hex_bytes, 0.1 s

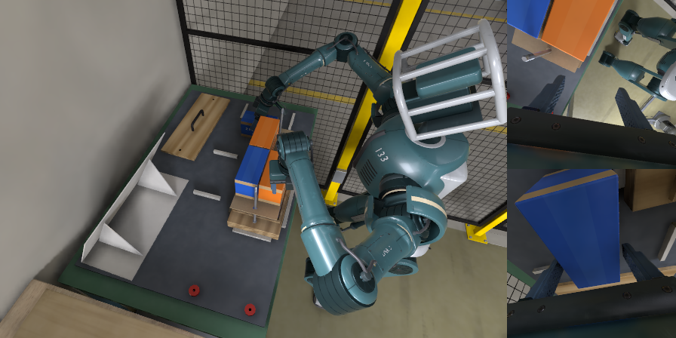R 25 890 957, -33 94 10, -28 0 -96, 90. L 114 689 458, 8 99 10, 100 -8 -1, 78. Base. Camera 985, 1 79 61, 100 -1 0

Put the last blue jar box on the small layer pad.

8067FD80280080080056F8008008008008008004AF800800800
